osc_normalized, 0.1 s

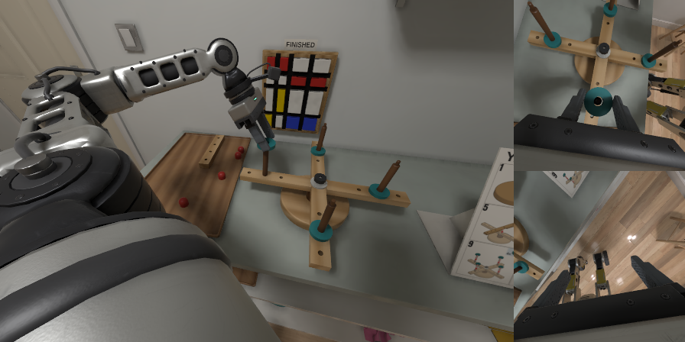R 363 -178 269, 0 0 -100, 0 -100 0, 110. L 384 357 217, 28 -41 -87, -83 -56 0, 49. Base. Head 49 41. Camera 95 64 470, 49 57 -66, 76 -65 0

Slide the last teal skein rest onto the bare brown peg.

[0.000, 0.000, 0.000, 0.000, 0.000, 0.000, -1.00, -0.001, 0.001, -0.038, 0.000, 0.000, 0.000, 0.29, 0.000, 0.000, 0.000, 0.000, 0.000]
